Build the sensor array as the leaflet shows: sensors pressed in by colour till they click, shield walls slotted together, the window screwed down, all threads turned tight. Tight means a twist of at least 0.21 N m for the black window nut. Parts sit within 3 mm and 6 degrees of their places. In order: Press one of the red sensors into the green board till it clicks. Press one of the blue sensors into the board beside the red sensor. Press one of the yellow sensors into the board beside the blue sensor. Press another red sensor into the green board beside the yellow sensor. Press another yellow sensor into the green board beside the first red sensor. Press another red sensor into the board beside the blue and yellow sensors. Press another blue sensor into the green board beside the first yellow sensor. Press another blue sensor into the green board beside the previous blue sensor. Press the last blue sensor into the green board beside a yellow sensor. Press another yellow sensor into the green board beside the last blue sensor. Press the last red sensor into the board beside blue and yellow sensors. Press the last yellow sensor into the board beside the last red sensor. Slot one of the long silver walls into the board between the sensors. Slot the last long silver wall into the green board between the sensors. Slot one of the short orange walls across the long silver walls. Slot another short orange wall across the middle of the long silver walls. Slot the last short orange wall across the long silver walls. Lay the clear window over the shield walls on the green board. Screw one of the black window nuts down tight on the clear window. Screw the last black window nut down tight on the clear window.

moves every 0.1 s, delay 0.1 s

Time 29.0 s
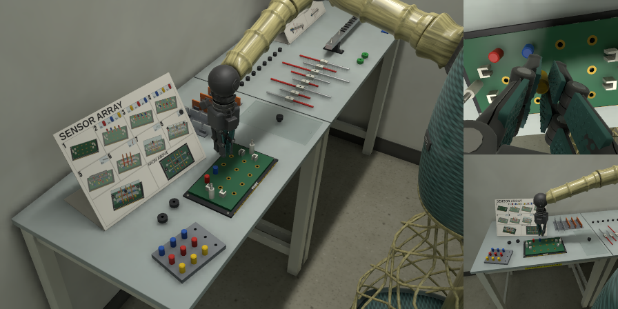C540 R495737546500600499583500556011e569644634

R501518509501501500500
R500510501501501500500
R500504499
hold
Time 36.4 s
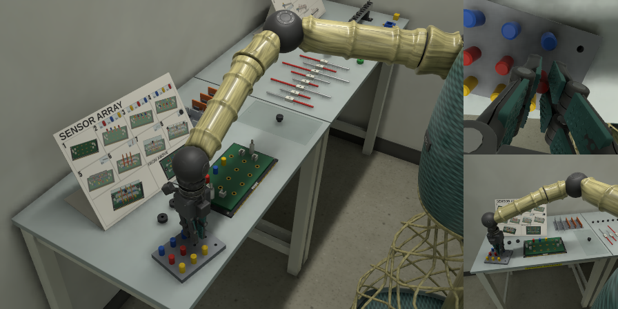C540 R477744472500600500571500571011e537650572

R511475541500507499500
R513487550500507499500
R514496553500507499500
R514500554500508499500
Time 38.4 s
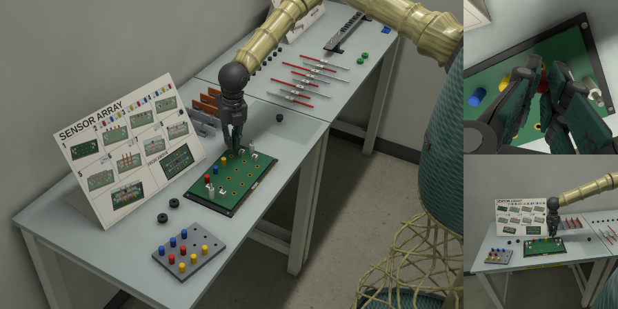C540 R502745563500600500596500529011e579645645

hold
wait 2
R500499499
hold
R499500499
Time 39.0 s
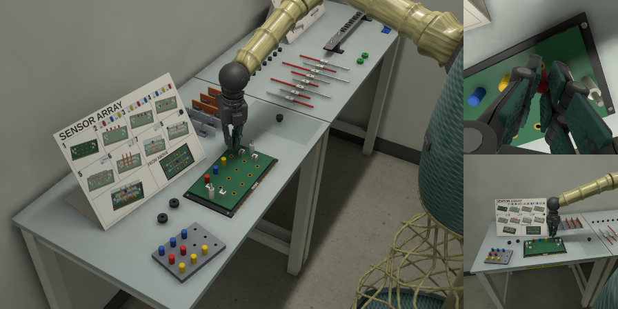C540 R502745563500600500596500529011e579645645

hold
hold
hold
R500505499
R500511499
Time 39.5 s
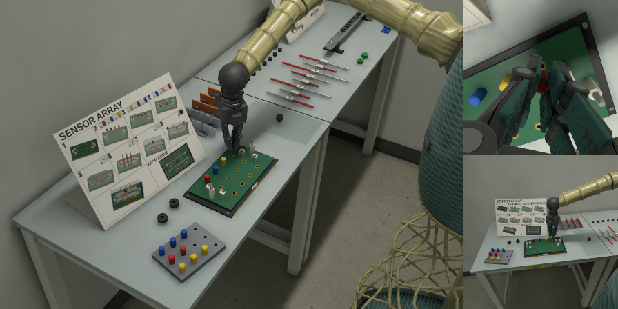C540 R501745562500600500596500529011e579645644

R500515499501501500500
R500514500500502500500
R500510500500504500500
R500507500500506500500
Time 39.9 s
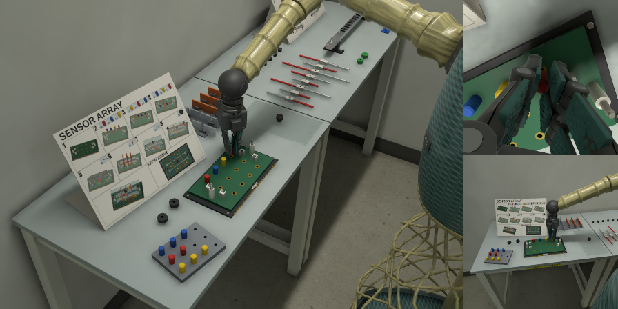C540 R501751562500600500596500528011e578647644

R500506500500506500500
R500508499500505500500
R500507499500503500500
R500508499e500508501
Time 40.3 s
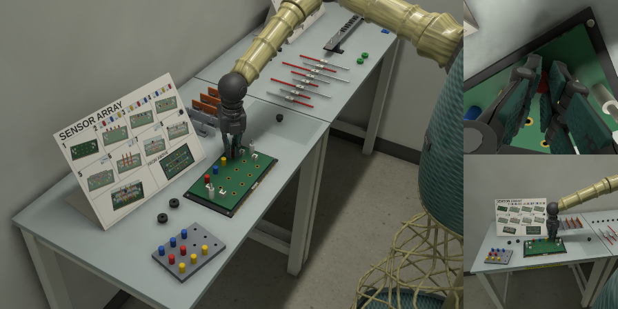C540 R501753562500600500598500519011e577648643

hold
R500508500
R500505500
R500502500
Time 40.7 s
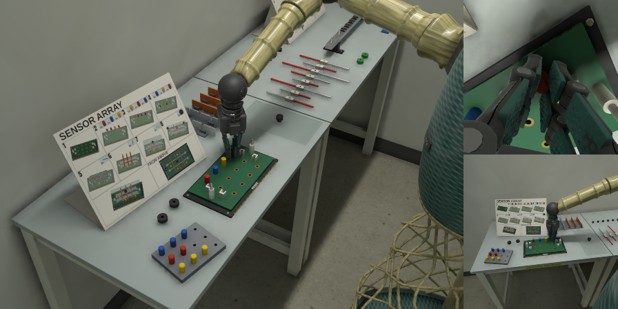C540 R501754562500600500598500519011e577649643

R500499500
R500497499
hold
hold
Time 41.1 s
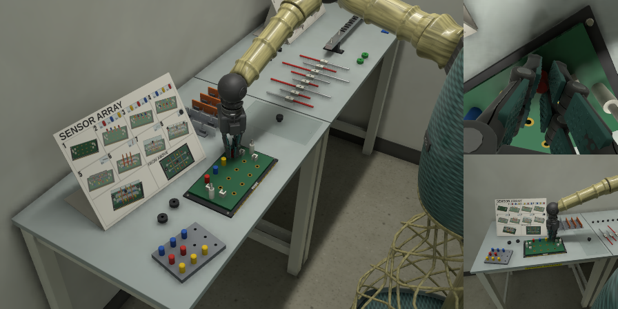C540 R501754562501600500598499519011e577649643

R500497499500500501513
hold
hold
hold
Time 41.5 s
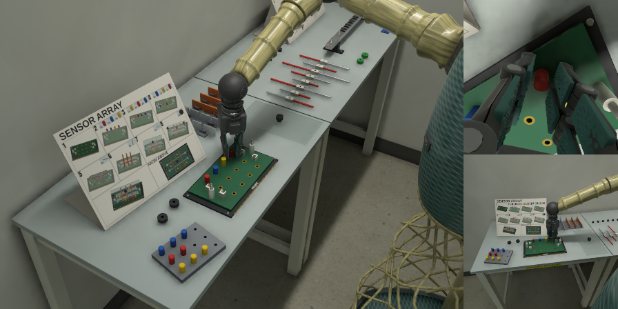C540 R501753562500600500598500519024e577649644

R500496500
R500488500
R500477499
R500467497500499500500
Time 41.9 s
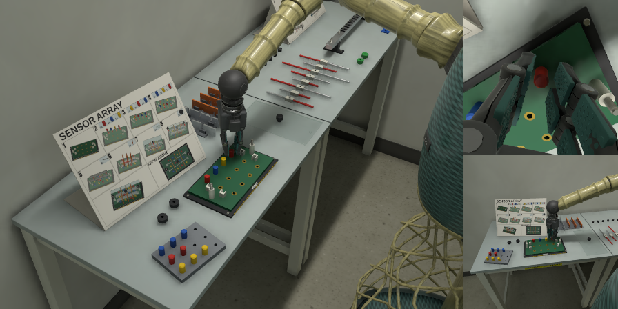C540 R501750562500600500598500519024e578648644

R498465487500497500500
R496472472500494499500
R493482458500492499500
R491492451500491500500e472497471
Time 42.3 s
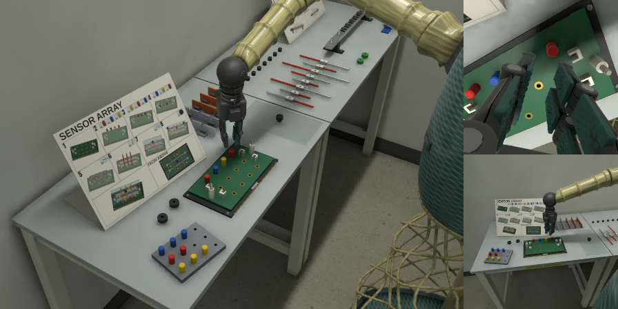C540 R500736554500600500597500525024e577641641

R491497448500491500500e470502468
R492499448500492500500
R492499447500492500500
R491499447500491500500
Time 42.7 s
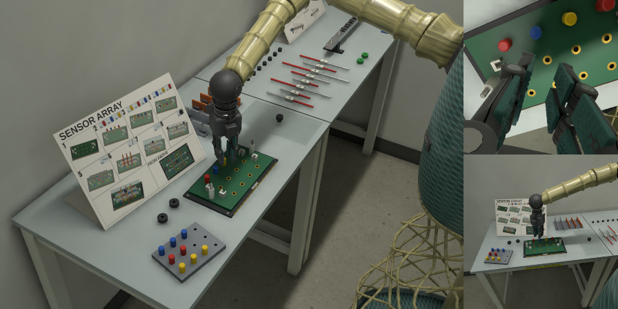C540 R495735529500600500592500539024e561640623

R491500448500491501500
R491500448499491501500
R492499448499491500500
R492499448500492500500
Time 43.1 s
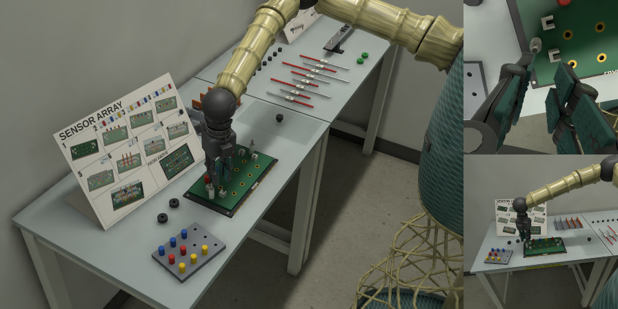C540 R491735506501600500586500551024e549640605

R491500448500492501500e480507458
R491500448500491501500
R492500448499491500500
R492500448499492500500
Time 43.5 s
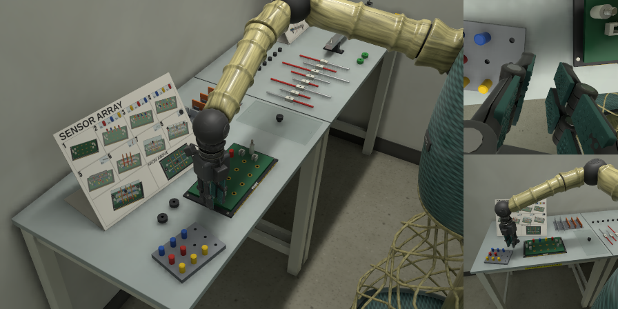C540 R487735484501600500578499562024e541643586

R492505450500492501500
R492512455500492501500
R494518467500493501500
R497519484499495501500
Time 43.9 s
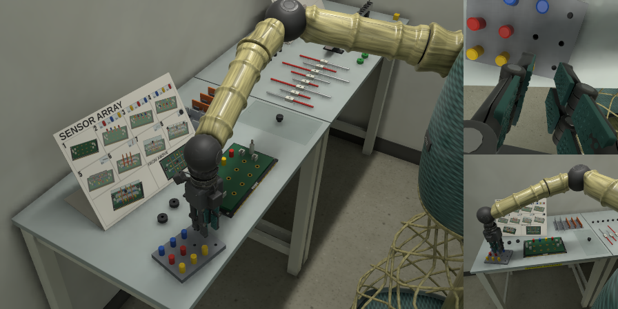C540 R484738466501600501572499570024e537647571

R500514496
R501506500
hold
hold
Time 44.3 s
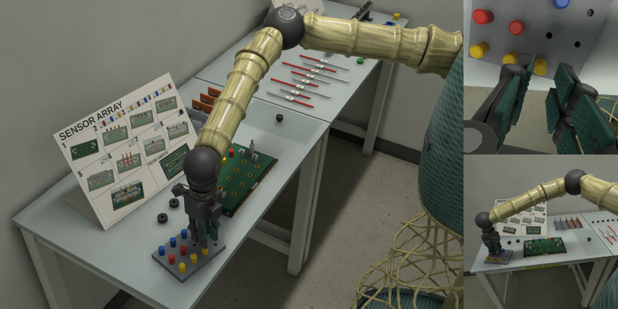C540 R484743463500600500569500572024e535650567

R500506500
R500513500
R500519500
R500522499
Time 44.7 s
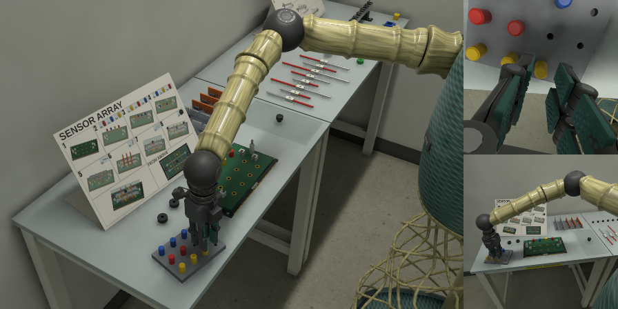C540 R484747463500600500569500572024e535652566

R501521499
R500515500
R500507501
hold
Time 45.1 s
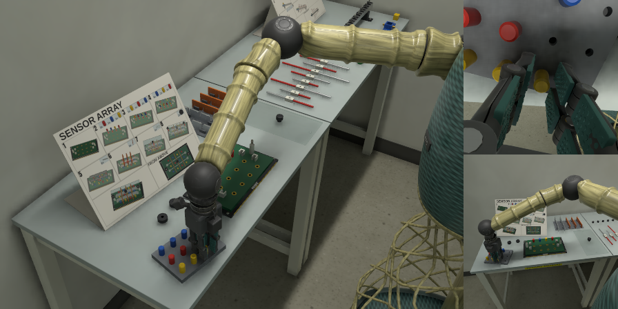C540 R484755463500600500569500572024e535657565

hold
R500500500500500500476
hold
hold
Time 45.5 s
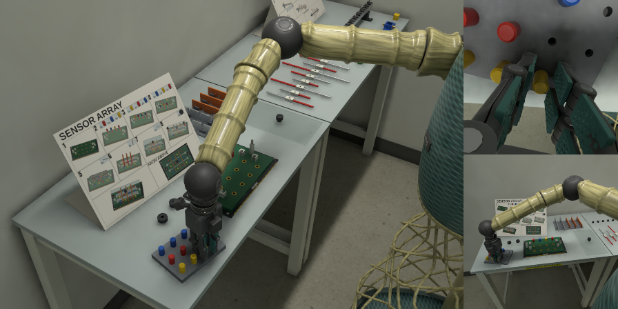C540 R484755463500600500569500572014e535657565

hold
hold
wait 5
R501492500
R501483501
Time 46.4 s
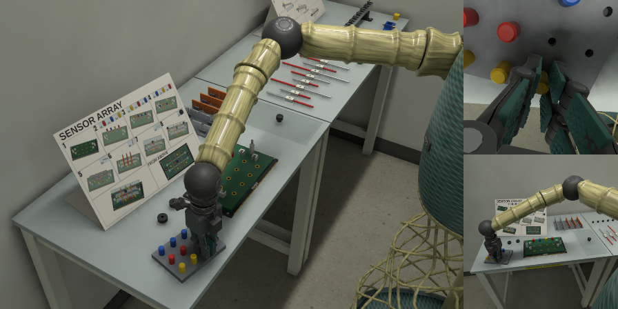C540 R484754463500600500569500572011e535656566

R500470503500502500500
R501462508500505500500
R503464521501507500500
R505472534500509499500
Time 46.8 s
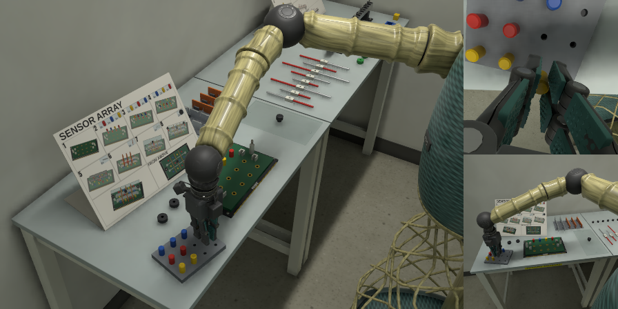C540 R484741466499600500573501569011e536650569

R506483544500510499500
R507493550500510499500
R507499551500510499500
R507500551500510499500
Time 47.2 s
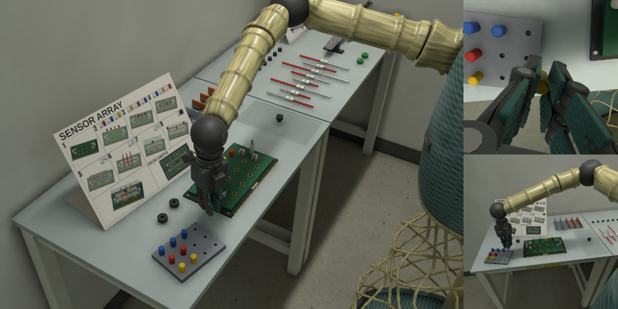C540 R487735485499600499582501557011e541643585

R508500551501510499500e517498542
R507500550501510500500
R507502550500510500500
R507504549500510499500
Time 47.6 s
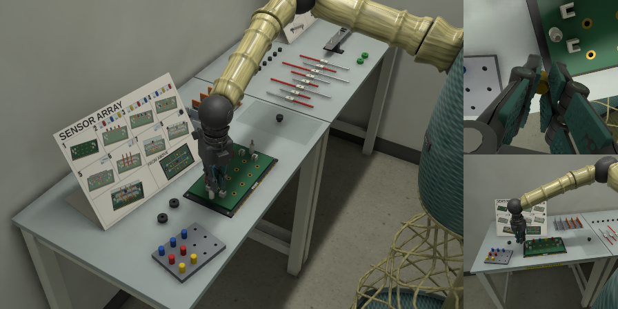C540 R490735507499600500590501544011e549641604

R506513543500509499500
R505521534501508500500
R503522520501506500500
R501517507500504500500
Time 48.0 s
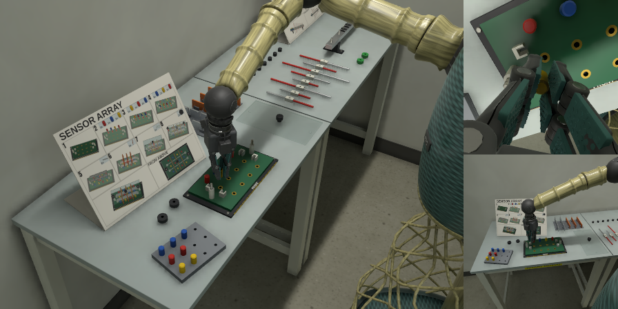C540 R493743525500600500595500531011e557643619

R500509501500502500500
hold
hold
R501506500
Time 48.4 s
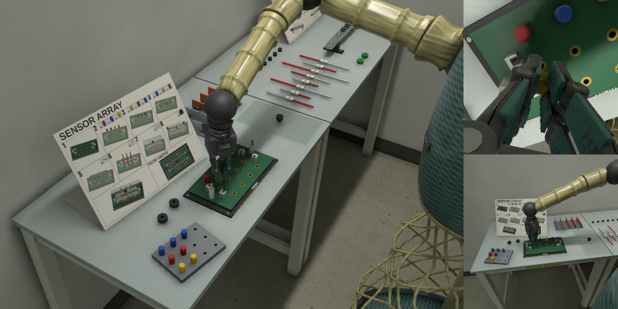C540 R493745525500600500596500529011e557644619

R500512499
R500516499500501500500
R500515500500502500500
R500511500500503500500
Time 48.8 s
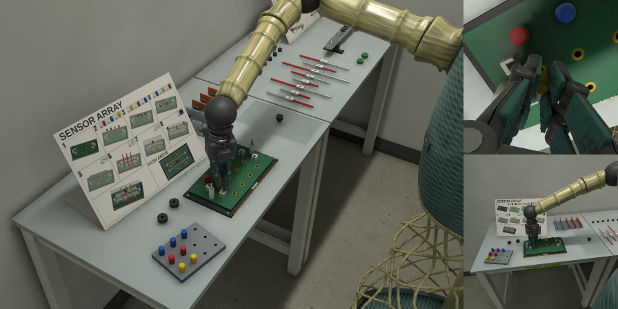C540 R493751525500600500596500528011e555647618

R500507500500505500500
R500506500500506500500e499507500
R500506499500506500500
R500507500
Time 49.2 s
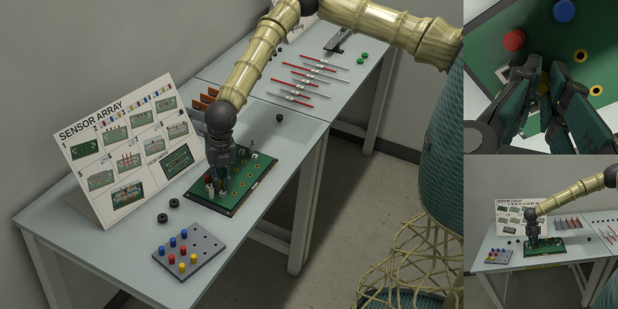C540 R493754525500600500598500521011e555649618

R500508500
R500509500
R500508500
R500505500500500500500
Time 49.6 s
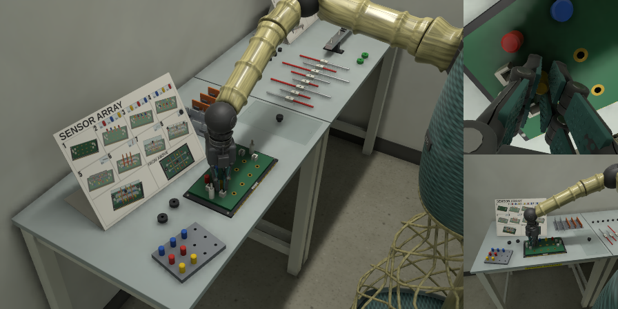C540 R493754525500600500598500519011e555650618

R500503500
R500500500
R500497500
hold
hold
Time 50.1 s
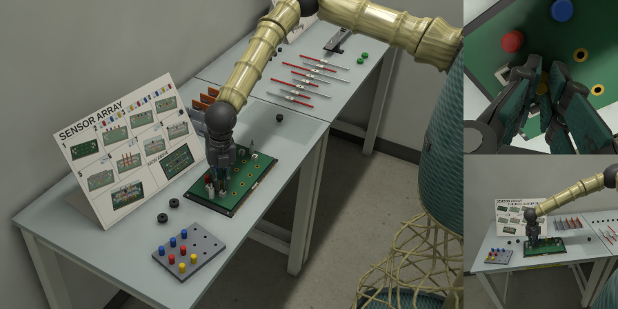C540 R493754525500600500598500519011e555649618

R500497500500500500513
hold
hold
hold
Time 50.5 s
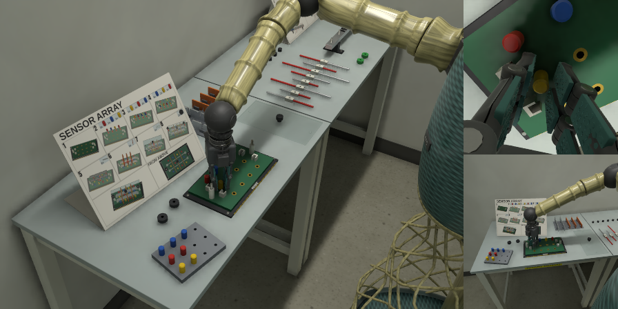C540 R493753525500600500598500519024e555649618

R501496499
R501488499
R500477499
R499466498500498500500
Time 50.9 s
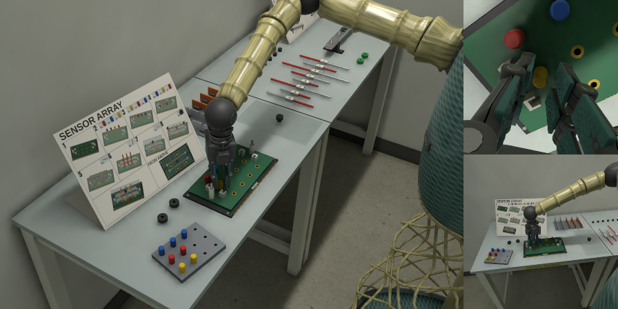C540 R493750525500600500598500519024e555648618

R496464488500495500500
R491472473500491500500
R485483459500489500500
R482492452501488500500
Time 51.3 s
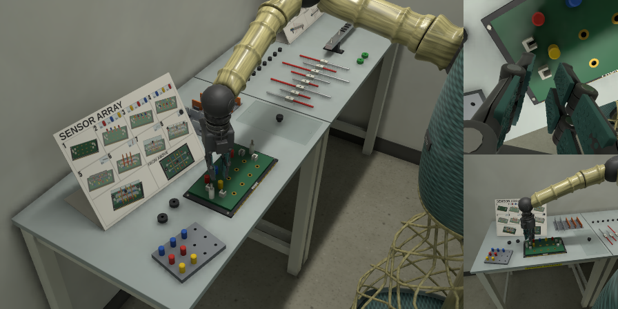C540 R490736518500600499596501529024e555641615

R482497450501487500500e477506456
R482499450500487500500e479510457
R482500450500488500500
R482501449500488501500
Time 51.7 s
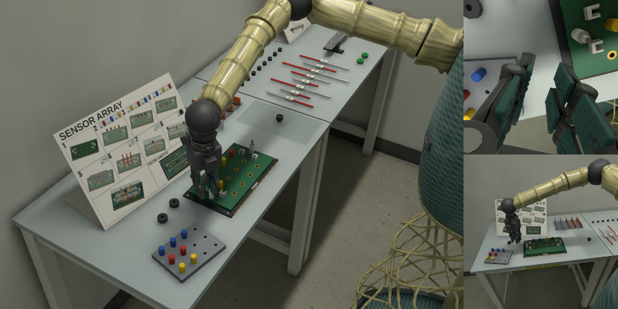C540 R482735496501600500589499546024e545643596

R482501449500487501500
R482501450499487501500
R483505453499488501500
R484513458500489501500
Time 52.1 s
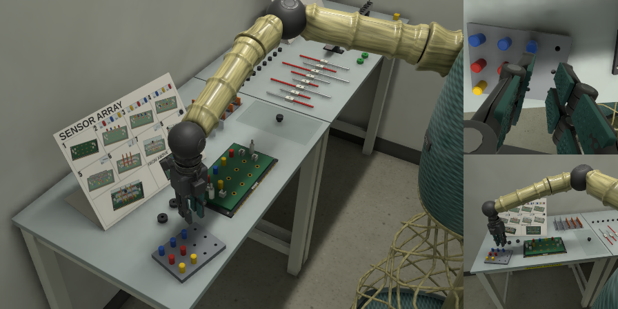C540 R473736472501600500577499564024e536648570

R488518468500490501500
R494520483500493501500
R498514496500496501500
hold
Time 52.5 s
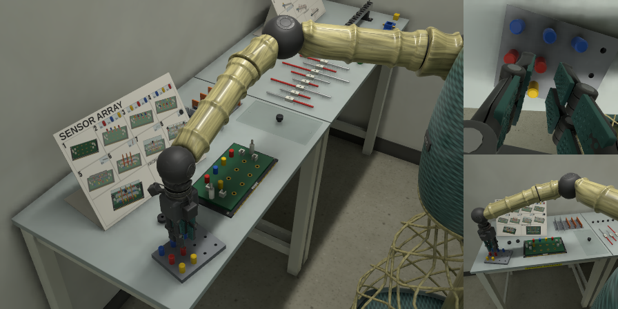C540 R470743463501600501570499572024e534654560

R500501501
hold
hold
R500505500
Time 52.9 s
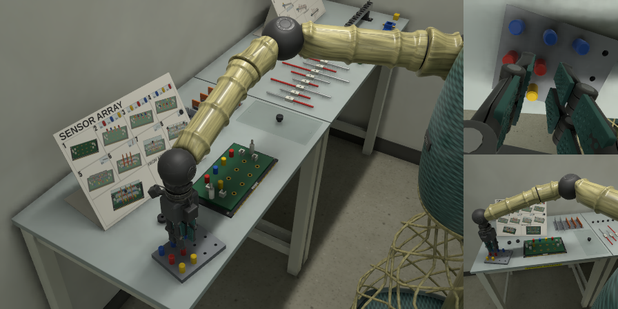C540 R470744463500600500569500572024e534655560

R500512500
R500518499
R500520499
R500519500
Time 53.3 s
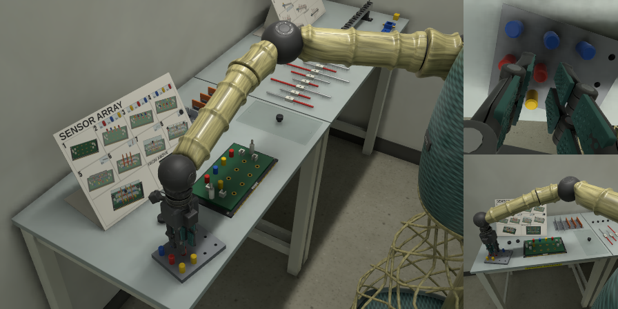C540 R470749463500600500569499572024e534657559

R500514500
R500507500
hold
R501500500
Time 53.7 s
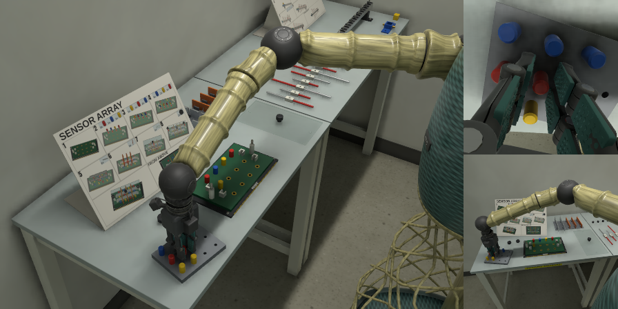C540 R469755463500600500569500572024e534661558

R501500500500500500476
hold
hold
hold
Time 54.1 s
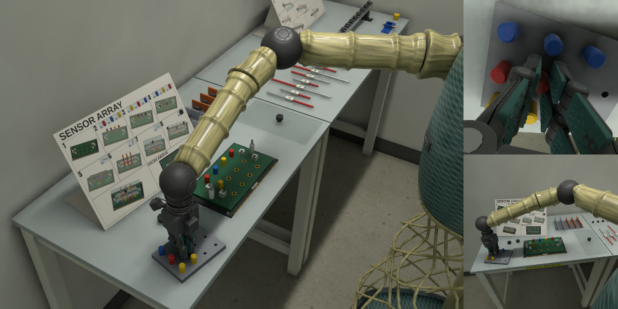C540 R470755463500600500569500572011e534661558

hold
hold
R500492500
R500482500
R501468503500499500500
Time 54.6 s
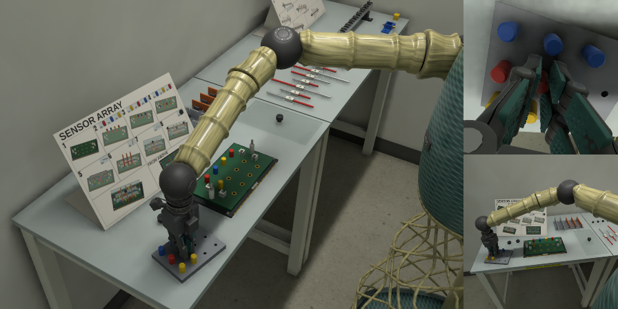C540 R470753463500600500569500572011e534659559

R504459509500498500500
R509463523500497500500
R514473536500496500500
R518486545499496499500
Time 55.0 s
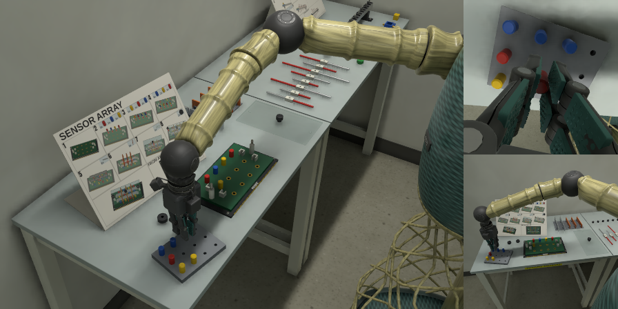C540 R472739468499600501567500574011e535651566

R520495549500496499500
R520500550500496499500
R520500550500496499500
R520501550501495499500
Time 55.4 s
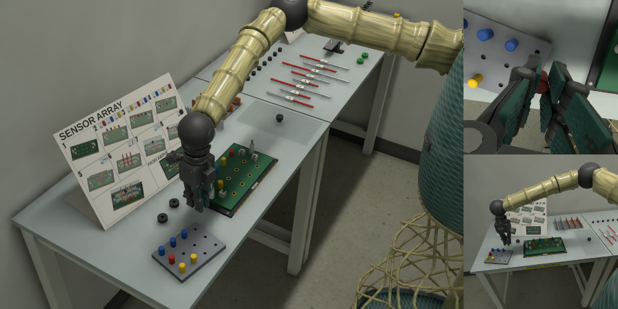C540 R481735490499600499562501579011e543645593

R520501551501495499500
R520501550500496499500
R520501550500496499500e524500545
R520502550501496499500e525502543
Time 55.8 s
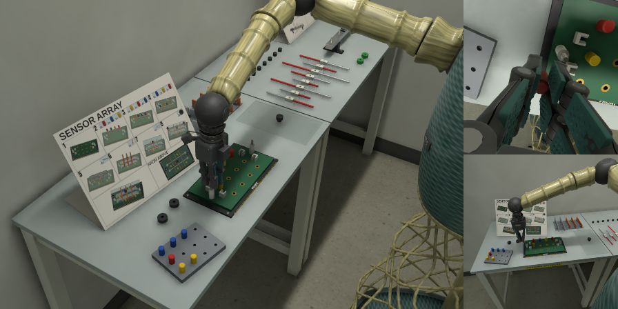C540 R490735512499600500556501583011e553643613

R520504549501496499500
R518512544500496499500
R514521536500497500500
R508523522501498500500
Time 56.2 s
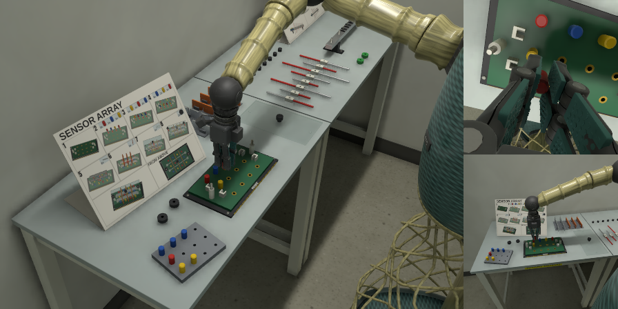C540 R497737530500600500552500586011e562644626

R503519508501498500500
R501511501
hold
hold
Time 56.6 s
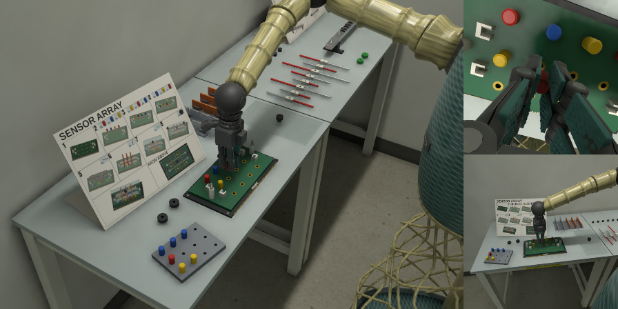C540 R499745536500600500549500587011e564647630

hold
R499506499
R500512498
R500515498500503500500
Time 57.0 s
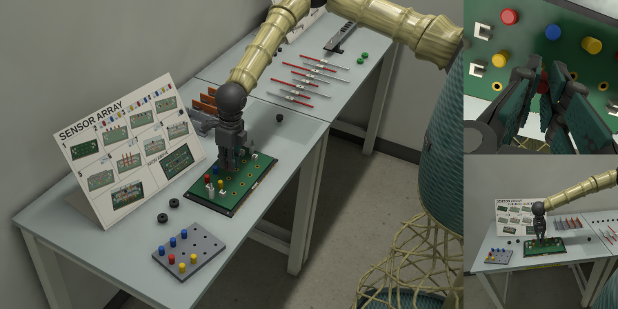C540 R499746536500600500550500587011e564648629

R500515499499506500500
R500512500499511500500
R501507500500515500500e500506501
R501505500500516500500
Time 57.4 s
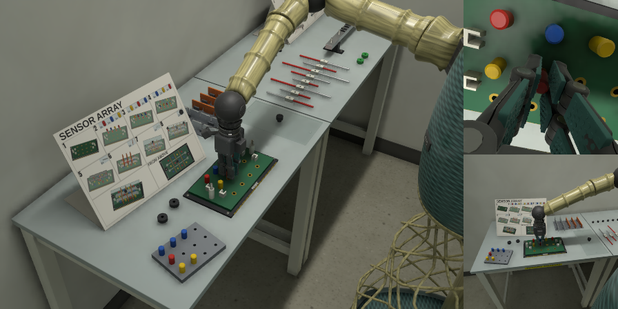C540 R499753536500600500560500580011e563651629

R500505500500514500500
R500506500500509500500
R500508499
R500509500
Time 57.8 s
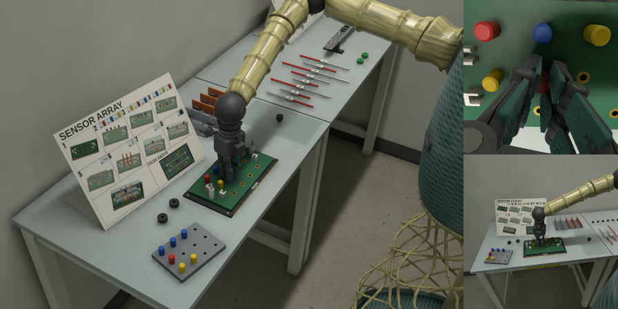C540 R499754536500600500572500569011e563652629

R500508500
R501505500
R501502500
R501500500
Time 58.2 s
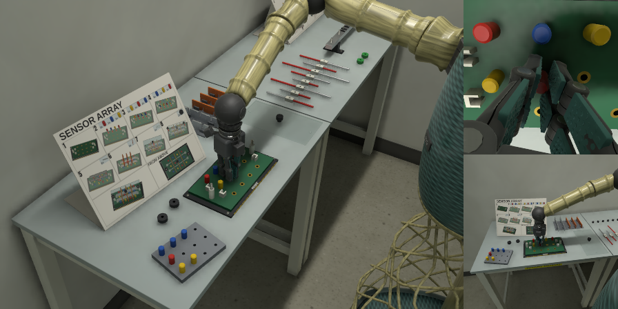C540 R499754536500600500573500568011e563652629

R501497500
hold
hold
R500497499500500500513
hold
